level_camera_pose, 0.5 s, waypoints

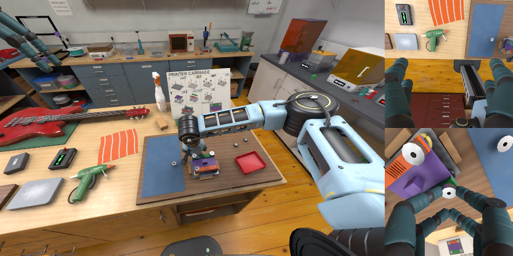R 16 494 335, 12 96 27, -91 0 41, 14, tips 19 -15 130, 19 16 131, -19 6 128, -19 -6 128. L -372 97 282, 0 100 0, 98 0 17, 112, tips 19 66 131, 19 -66 131, -19 -66 131, -19 66 131. Base. Head -10 45. Camera 1448, 0 71 70, 100 0 0
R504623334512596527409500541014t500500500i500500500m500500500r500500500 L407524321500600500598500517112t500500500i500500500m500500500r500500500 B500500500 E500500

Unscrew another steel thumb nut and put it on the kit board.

R503624334505596529401500517000t500514494i500479491m500490495r500510495
